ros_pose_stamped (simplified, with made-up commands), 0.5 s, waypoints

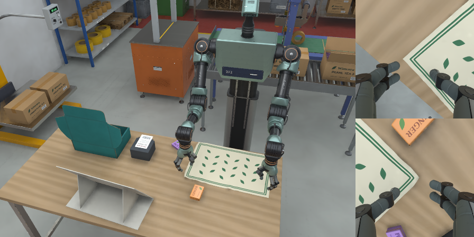R 571 -219 92, 0 0 -100, 70 -71 0, 51, tips 0 -35 145, 12 33 146, -12 34 147. L 575 207 95, 0 0 -100, -72 -70 0, 52, tips 0 35 145, 12 -34 147, -12 -34 146. Base. Camera 1630 104 1297, -74 -25 -62, -29 96 -4
right_pose: {position: {x: 0.5708, y: -0.2193, z: 0.0924}, orientation: {x: -0.925, y: -0.379, z: -0.001, w: 0.002}}
right_gripper: {position: 0.0514}
right_thumb: {thumb_x: 0.0000, thumb_y: -0.0347, thumb_z: 0.1452}
right_index: {index_x: 0.0115, index_y: 0.0334, index_z: 0.1464}
right_middle: {middle_x: -0.0115, middle_y: 0.0340, middle_z: 0.1467}
left_pose: {position: {x: 0.5751, y: 0.2072, z: 0.0945}, orientation: {x: 0.922, y: -0.388, z: -0.001, w: 0.000}}
left_gripper: {position: 0.0516}
left_thumb: {thumb_x: 0.0000, thumb_y: 0.0348, thumb_z: 0.1452}
left_index: {index_x: 0.0115, index_y: -0.0338, index_z: 0.1468}
left_middle: {middle_x: -0.0115, middle_y: -0.0339, middle_z: 0.1464}
base: {forward: 0.0000, left: 0.0000, turn_left: 0.000}

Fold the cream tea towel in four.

right_pose: {position: {x: 0.5723, y: -0.2133, z: 0.0928}, orientation: {x: -0.925, y: -0.379, z: 0.000, w: 0.001}}
right_gripper: {position: 0.0518}
right_thumb: {thumb_x: 0.0000, thumb_y: -0.0349, thumb_z: 0.1453}
right_index: {index_x: 0.0115, index_y: 0.0337, index_z: 0.1464}
right_middle: {middle_x: -0.0115, middle_y: 0.0335, middle_z: 0.1465}
left_pose: {position: {x: 0.5766, y: 0.2131, z: 0.0923}, orientation: {x: 0.922, y: -0.388, z: -0.001, w: 0.002}}
left_gripper: {position: 0.0519}
left_thumb: {thumb_x: 0.0000, thumb_y: 0.0357, thumb_z: 0.1454}
left_index: {index_x: 0.0115, index_y: -0.0336, index_z: 0.1469}
left_middle: {middle_x: -0.0115, middle_y: -0.0341, middle_z: 0.1464}
base: {forward: -0.0002, left: 0.0001, turn_left: 0.001}
